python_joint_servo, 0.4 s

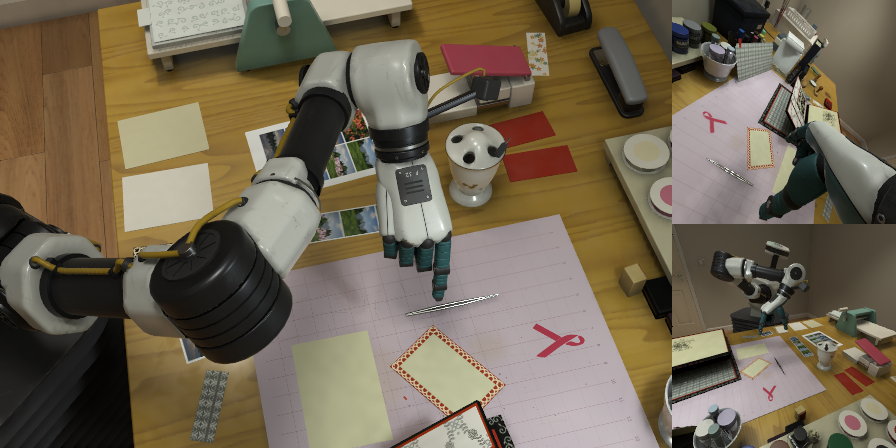R joints 19 122 112 104 -111 153, 380 -530 162, 0 0 -100, -71 -71 0, 66, tips 15 -9 124, 15 102 125, 6 43 74, -10 40 66, -21 39 60. Torso joints 101. Camera -113 -788 1055, 44 34 -83, 55 -84 -6
arm.servo_j([0.332, 2.134, 1.962, 1.811, -1.943, 2.668])
arm.gripper.move(0.066)
arm.move_thumb(0.015, -0.009, 0.124)
arm.move_index(0.015, 0.102, 0.125)
arm.move_middle(0.006, 0.043, 0.074)
arm.move_ring(-0.010, 0.040, 0.066)
arm.move_little(-0.021, 0.039, 0.060)
torso.move(0.101)

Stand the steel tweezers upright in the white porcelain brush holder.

arm.servo_j([0.297, 1.974, 2.022, 1.686, -1.965, 2.756])
arm.gripper.move(0.037)
arm.move_thumb(0.015, 0.011, 0.113)
arm.move_index(0.015, 0.080, 0.111)
